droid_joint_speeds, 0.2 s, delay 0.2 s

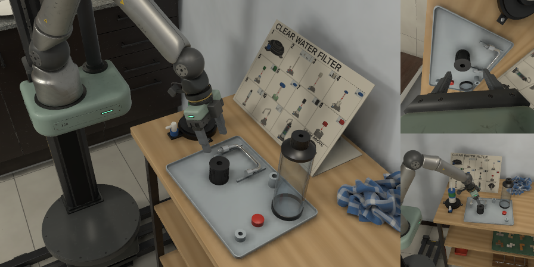R joints -27 26 5 106 -5 28 4, 526 299 127, 29 18 -94, -52 86 1, 75. Torso joints 536. Base. Camera 1289 -148 906, -67 35 -65, 47 88 0

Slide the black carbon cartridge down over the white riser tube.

[0.00, 0.06, 0.00, -0.01, 0.00, -0.04, -0.01, 0.32, 0.000, 0.000, 0.000, 0.00]
